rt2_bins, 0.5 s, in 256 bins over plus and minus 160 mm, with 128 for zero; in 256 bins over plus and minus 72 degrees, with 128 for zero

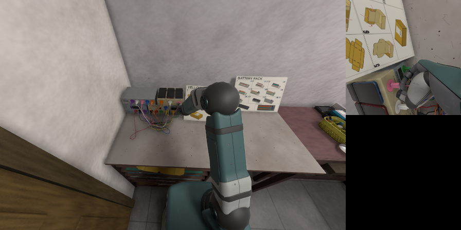R 686 164 143, 90 42 -16, -6 -25 -97, 0, tips 18 38 106, 20 48 107, 6 45 62. Base. Camera 19 176 757, 68 3 -74, 4 -100 0

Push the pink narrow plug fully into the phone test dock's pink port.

0 130 127 128 128 128 128 255 128 128 128 128 128 128 128 128 128 128 128 128
